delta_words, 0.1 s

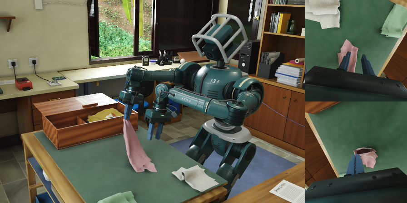R -108 549 1373, -21 97 -15, 79 25 56, 2. L 24 569 1201, -17 98 -10, -80 -20 -57, 33. Base. Camera 764, 1 32 95, 100 -3 0

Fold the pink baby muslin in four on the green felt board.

R left 9 up 33 near 5 tipnear 2 tipleft 3 close 1 L right 7 up 5 near 6 tipaway 3 tipleft 1 B500500500
